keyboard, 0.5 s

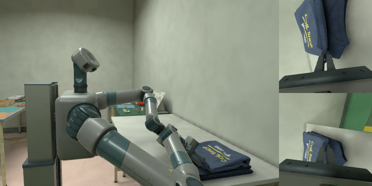R 330 455 899, 74 64 22, -61 77 -18, 9. L 268 454 1112, 74 64 22, -61 77 -18, 9. Base. Camera 520, 0 11 99, 100 -1 0

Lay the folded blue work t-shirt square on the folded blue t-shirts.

R> a16 s5 k1 j3 x1 L> a16 s5 k1 j3 x2
